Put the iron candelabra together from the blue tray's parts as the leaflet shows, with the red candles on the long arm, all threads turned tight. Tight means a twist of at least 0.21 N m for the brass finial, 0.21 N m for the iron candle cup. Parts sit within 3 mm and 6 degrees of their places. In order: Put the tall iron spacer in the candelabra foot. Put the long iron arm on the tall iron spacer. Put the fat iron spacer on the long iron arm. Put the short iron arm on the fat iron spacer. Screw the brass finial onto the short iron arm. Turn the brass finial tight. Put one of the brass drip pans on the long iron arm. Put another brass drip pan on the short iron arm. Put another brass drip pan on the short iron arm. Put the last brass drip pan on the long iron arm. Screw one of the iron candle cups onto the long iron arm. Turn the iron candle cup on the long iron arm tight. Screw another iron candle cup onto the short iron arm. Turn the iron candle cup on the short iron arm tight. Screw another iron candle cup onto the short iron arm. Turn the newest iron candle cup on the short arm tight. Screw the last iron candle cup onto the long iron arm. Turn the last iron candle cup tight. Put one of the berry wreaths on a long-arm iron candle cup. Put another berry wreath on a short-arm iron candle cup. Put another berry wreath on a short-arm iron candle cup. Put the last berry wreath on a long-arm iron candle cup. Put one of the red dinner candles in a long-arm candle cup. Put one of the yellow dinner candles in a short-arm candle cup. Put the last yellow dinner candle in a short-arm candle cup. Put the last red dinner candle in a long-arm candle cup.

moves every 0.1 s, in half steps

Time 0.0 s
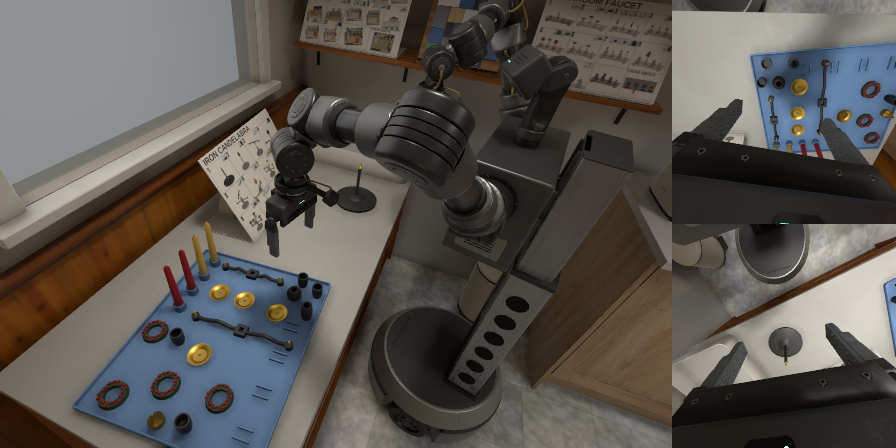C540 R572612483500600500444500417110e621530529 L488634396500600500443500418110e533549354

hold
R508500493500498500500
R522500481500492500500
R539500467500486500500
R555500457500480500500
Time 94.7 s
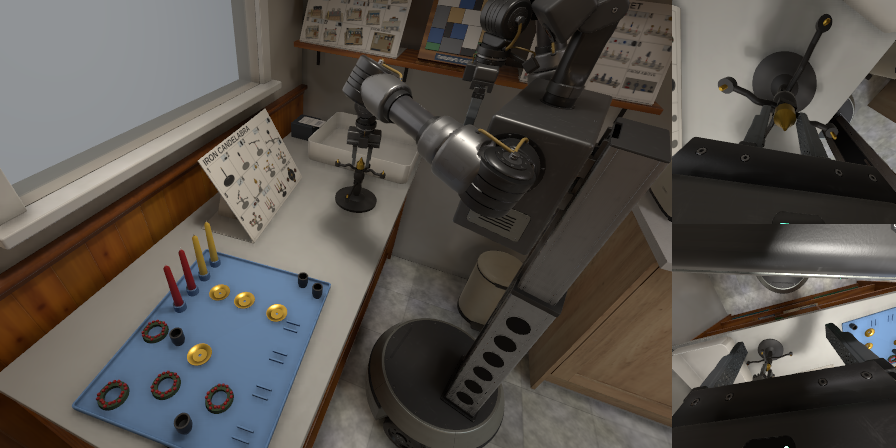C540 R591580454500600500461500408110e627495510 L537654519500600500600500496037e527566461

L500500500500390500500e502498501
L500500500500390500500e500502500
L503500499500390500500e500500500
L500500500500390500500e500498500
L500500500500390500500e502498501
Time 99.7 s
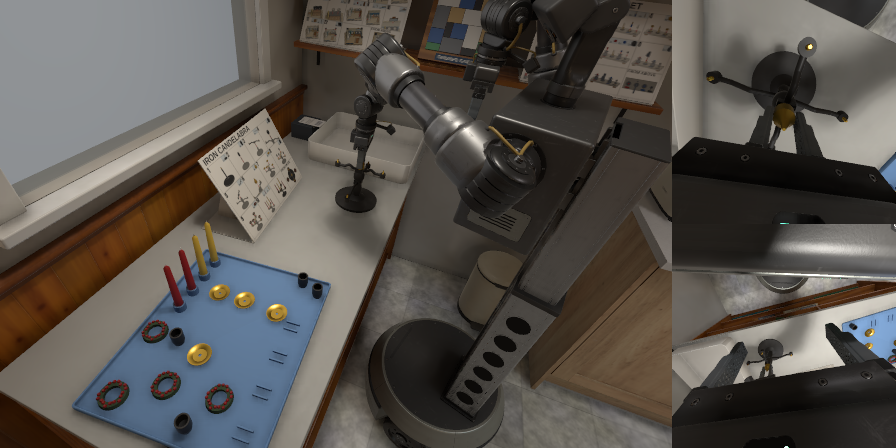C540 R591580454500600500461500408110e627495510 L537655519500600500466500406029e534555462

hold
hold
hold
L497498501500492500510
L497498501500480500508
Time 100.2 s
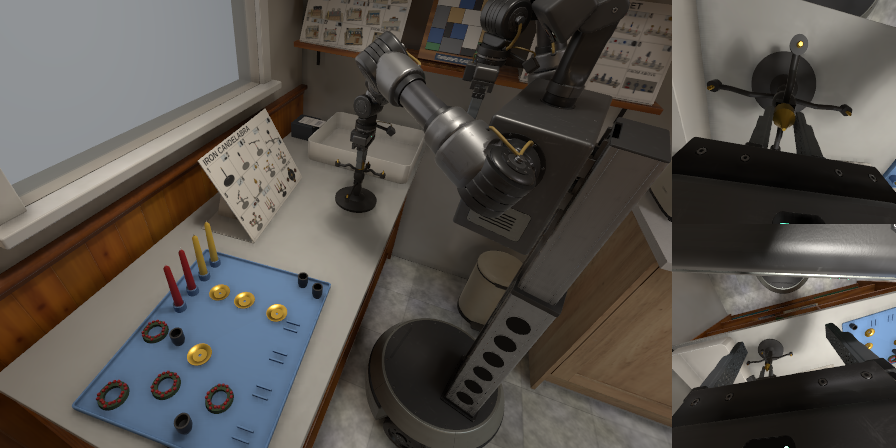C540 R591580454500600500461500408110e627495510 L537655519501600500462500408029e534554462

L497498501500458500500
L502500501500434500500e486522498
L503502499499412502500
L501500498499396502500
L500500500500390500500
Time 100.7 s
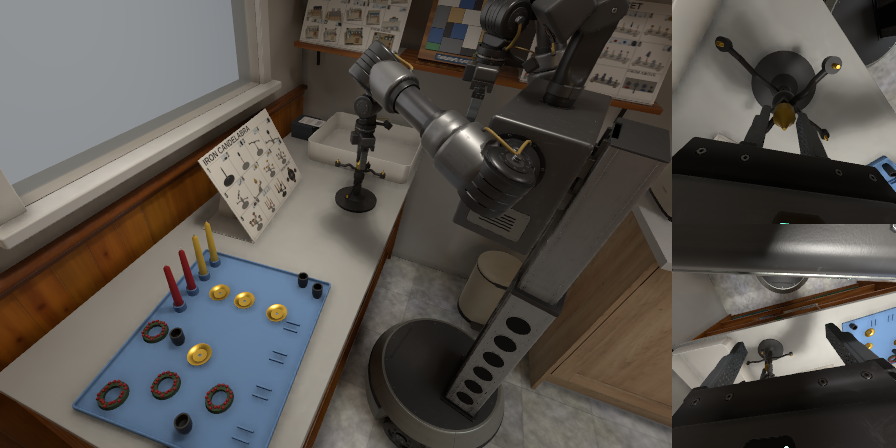C540 R591580454500600500461500408110e627495510 L537655519500600500525500403037e531559462

L500500500500390500500
L500500500500388500500
L500500500500388500500
L500500500500386500500e494516499
L500500500500388500500
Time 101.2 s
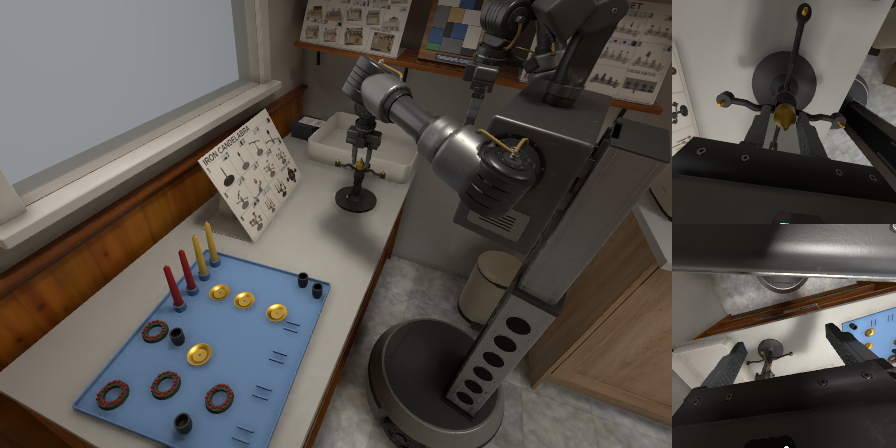C540 R591580454500600500461500408110e627495510 L537655519500600500596500471037e527566461

L503500499500388500500e498502499
L501500498500388500500e504492502
L500498500499388502500
L501500498500388500500e501504503
L500502500500386500500e502498501
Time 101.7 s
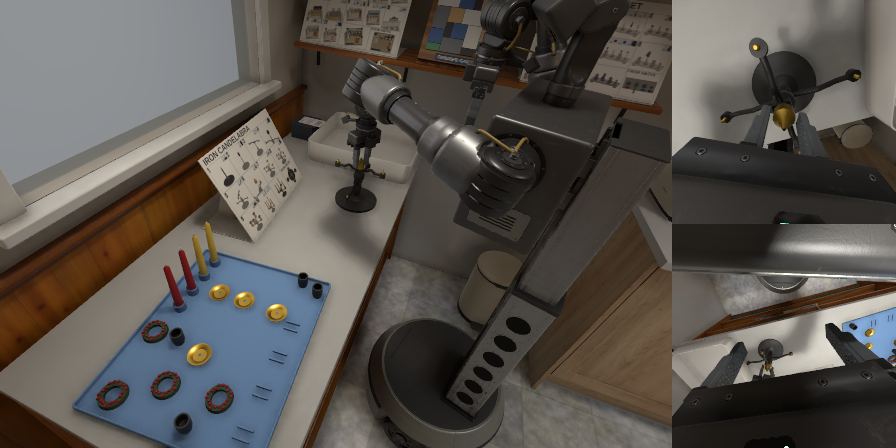C540 R591580454500600500461500408110e627495510 L537655519500600500574500567037e527567461

L500500500500388500500e502498501
L500500500500388500500e500502500
L500498500500388500500e500498500
L500500500500386500500e502496501
L500500500500386500500e500502500
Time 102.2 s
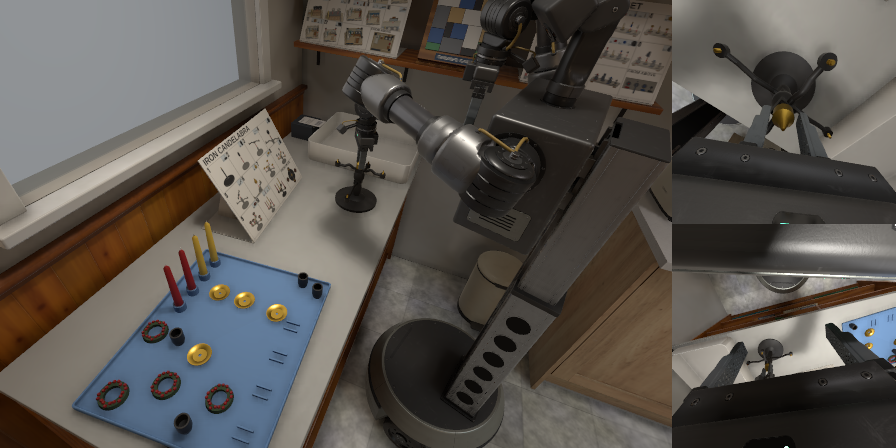C540 R591580454500600500461500408110e627495510 L537655519500600500481500598037e527566461

L501500498500388500500e500500500
L501500498500388500500e502496501
L500498500500388500500e502498501
L500500500500388500500e500502500
L500500500500388500500e500502500
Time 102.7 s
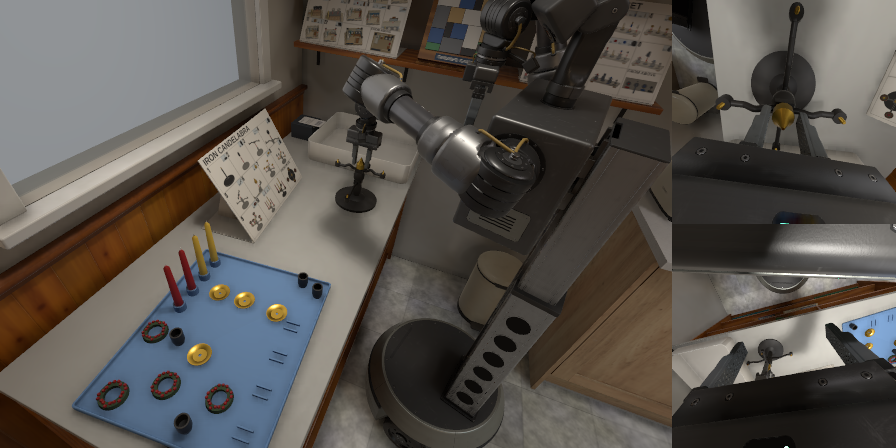C540 R591580454500600500461500408110e627495510 L537655519500600500406500535037e527566461

L500500500500390500500e500500500
L500500500501408498500e500498500
L500500500501426498482
L501500498500450500500
L501500498500470500500
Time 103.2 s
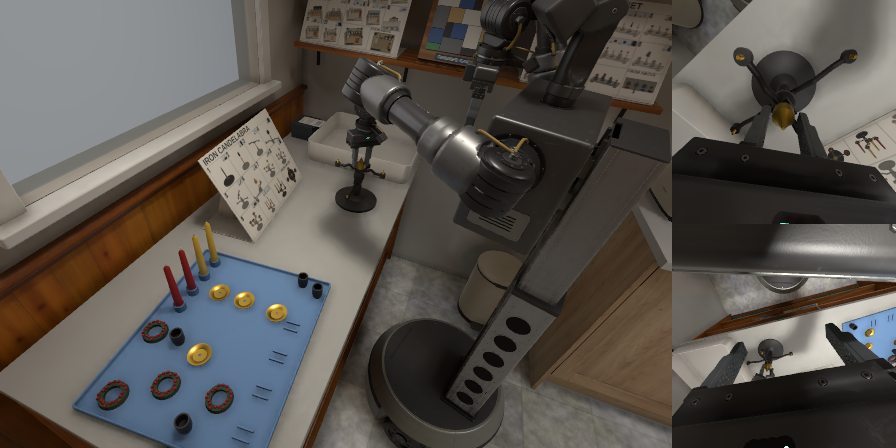C540 R591580454500600500461500408110e627496510 L537655519500600500408500461037e527567461

L500500500500494500500
L498498499500518500500
L498498499500544500500
L498498499500566500500e508476501
L498500499500590500500
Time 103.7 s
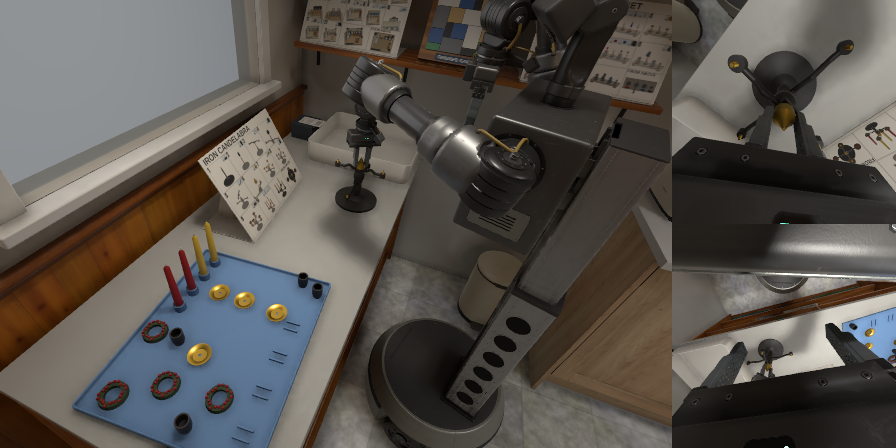C540 R591580454500600500461500408110e627495510 L537655519500600500401500483029e528565461

L498500499500606500500
L498500499500614500500
L498500499500616500500
L498500499500616500500
L498500499500614500500e506490501
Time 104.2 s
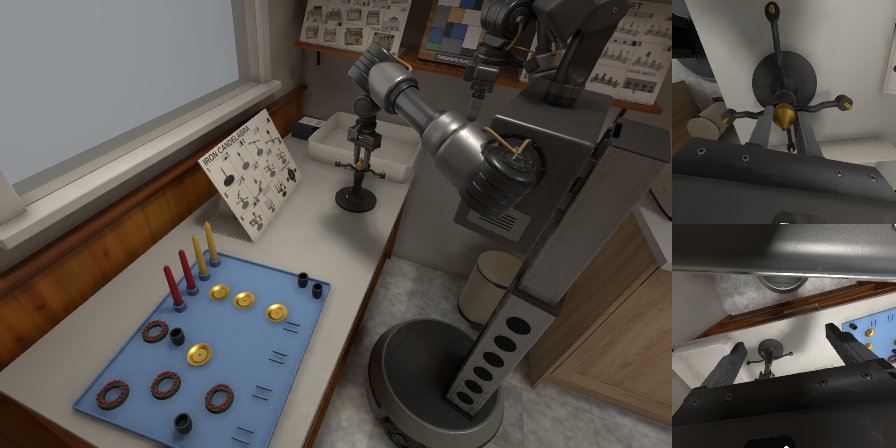C540 R591580454500600500461500408110e627495510 L537655519501600500433501575029e531559462

L498500499502612501500e500498500
L497500501502614501500e496502498
L497500501502614501500e496502498
L497500501502612501500e498502499
L497500501502614501500e498500499
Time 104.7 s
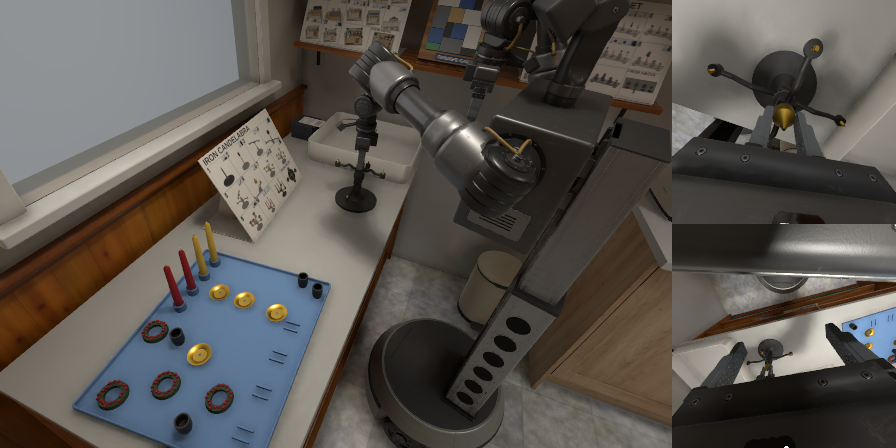C540 R591580454500600500461500408110e627495510 L537655519500600499530500595029e531559462

L497500501502614501500e498500499
L497500501502614501500e498498499
L497500501500614500500e499498497
L497500501501614498500e498500499
L497500501501612498500e496502498
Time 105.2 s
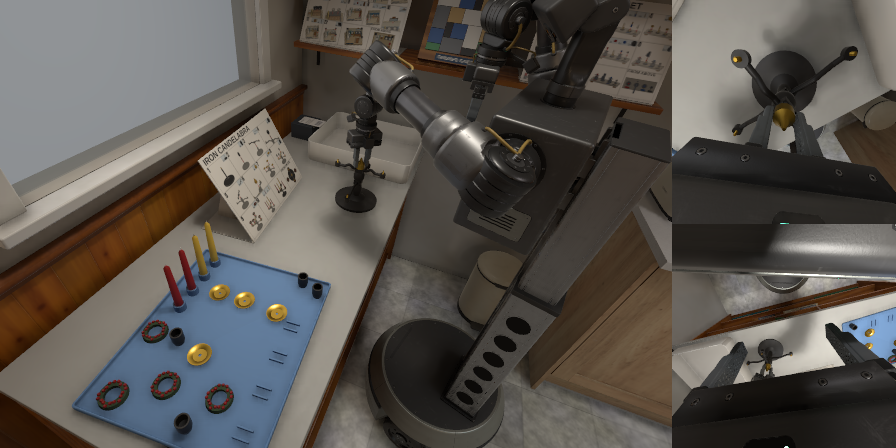C540 R591580454500600500461500408110e627495510 L537655519500600499597500523029e531559462

L497500501501614498500e496502498
L497500501501614498500e498502499
L497500501501614498500e499496497
L497500501500612500500e498502499
L497500501500612500500e496504498
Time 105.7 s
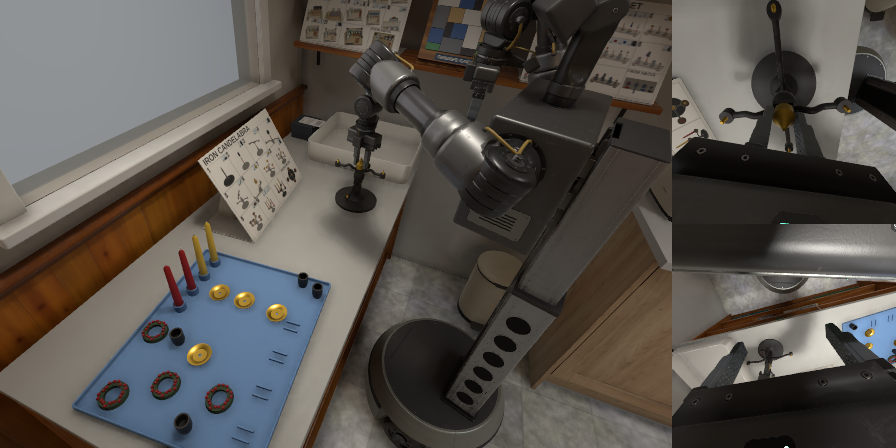C540 R591580454500600500461500408110e627495510 L537655519500600500569500428029e531559462

L497500501500614500500e500500500
L497500501500614500500e503494499
L497500501500610500500
L497500501500596500500
L498500499500574500500
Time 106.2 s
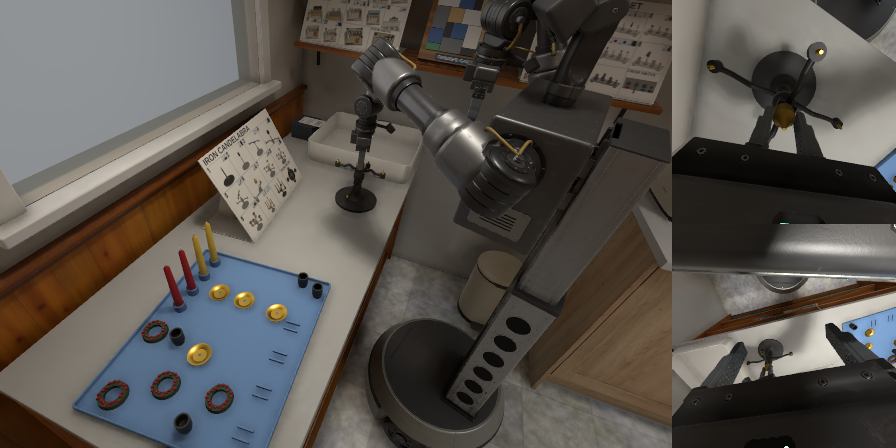C540 R591580454500600500461500408110e627495510 L537655519500600500478500402029e532557462

L498500499500542500500
hold
hold
L498500499500492500510
L498500499500480500508
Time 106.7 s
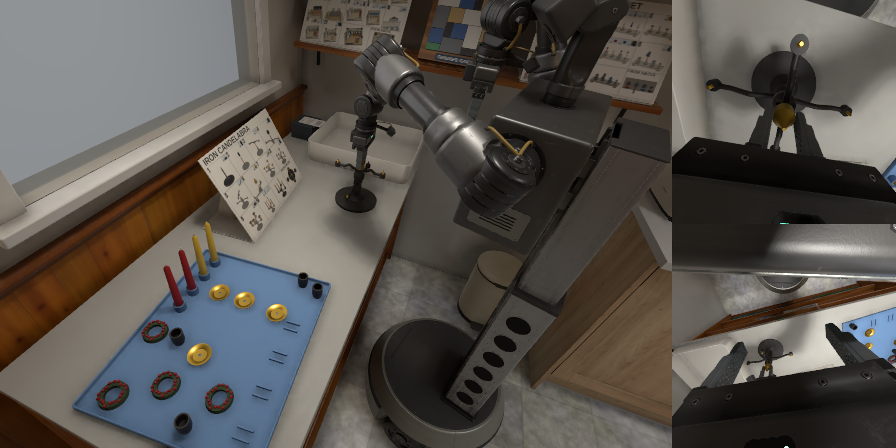C540 R591580454500600500461500408110e627495510 L537655519500600500462500407033e533555462

L500500500500458500500
L502500501500436500500
L502500501500412500500
L500500500500396500500
L498498499500388500500
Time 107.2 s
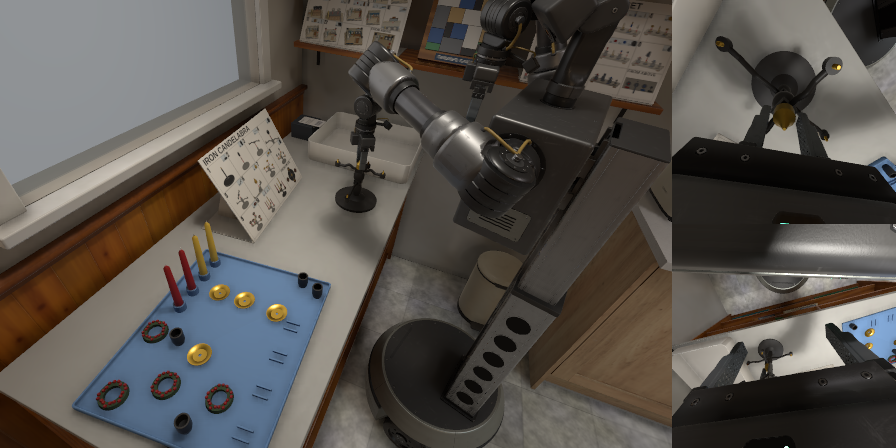C540 R591580454500600500461500408110e627495510 L537655519500600500526500403037e530560462

L500500500500388500500
L500500500500388500500
L500500500499388502500
L500500500499388502500e496516500
L502500501500388500500e501506503
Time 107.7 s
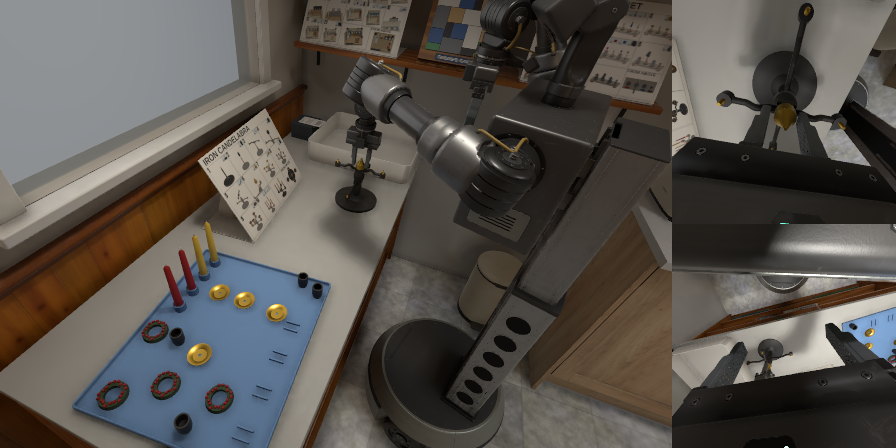C540 R591580454500600500461500408110e627495510 L537655519500600500596500473037e527566461

L500500500500388500500e500500500
L501500498500388500500e500500500
L500500500500388500500e502496501
L500500500500388500500
L500500500500388500500e500500500
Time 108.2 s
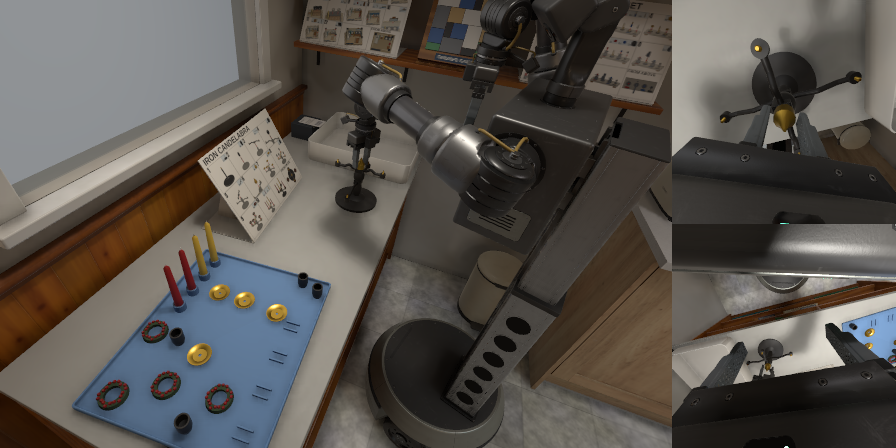C540 R591580454500600500461500408110e627495510 L537655519500600500573500568037e527567461

L500500500500388500500e502496501
L500498500500388500500e504494502
L503500499500386500500e500500500
L501500498500386500500e503502503
L500500500500388500500e500500500
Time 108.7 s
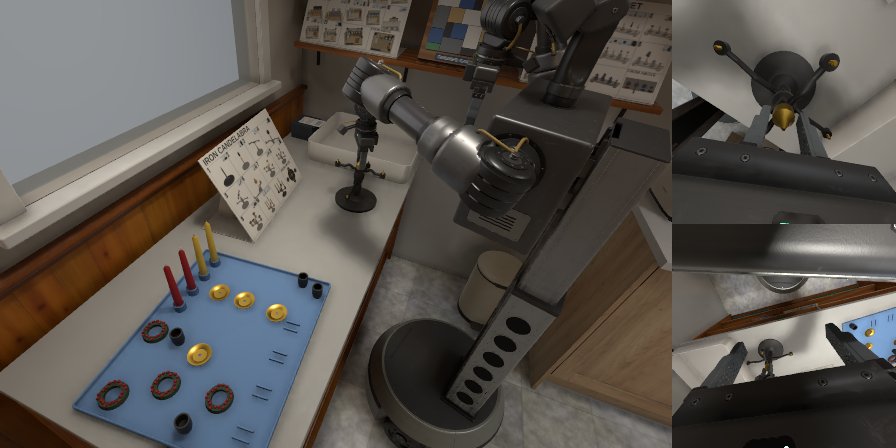C540 R591580454500600500461500408110e627495510 L537655519500600500479500598037e527566461

L500500500500390500500e500500500
L500500500500388500500e500500500
L500500500498388499500e502500501
L500500500498388499500e502502501
L500500500500386500500e500500500
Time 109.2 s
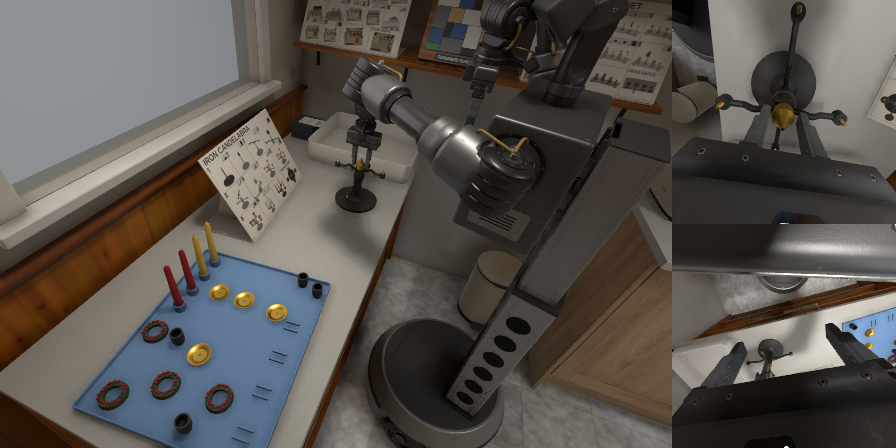C540 R591580454500600500461500408110e627495510 L537655519500600500406500534037e528567461

L500500500500390500500e497496497
L501500498500406500500
L501498498500426500482
L500500500500450500500
L500500500500470500500
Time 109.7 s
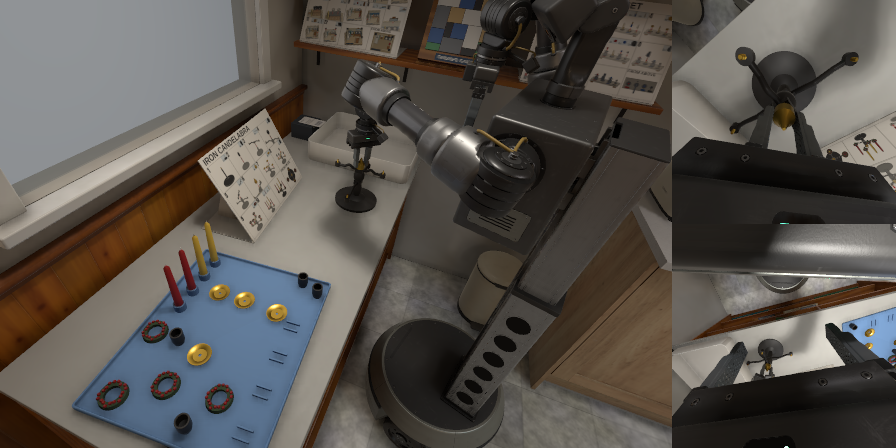C540 R591580454500600500461500408110e627495510 L537655519500600500409500459029e527568461

L498500499500494500500
L498500499500516500500e504490502
L498500499500542500500
L497500501500562500500
L497500501500582500500
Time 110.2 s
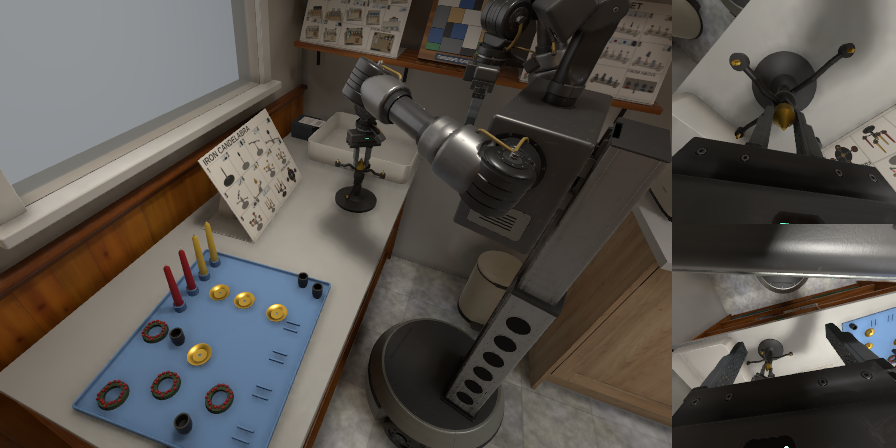C540 R591580454500600500461500408110e627495510 L537655519500600500402500479029e527566461

L497500501500598500500
L497500501502606501500e511468500
L497500501502608501500
L498500499502606501500
L498500499499608502500e508486501
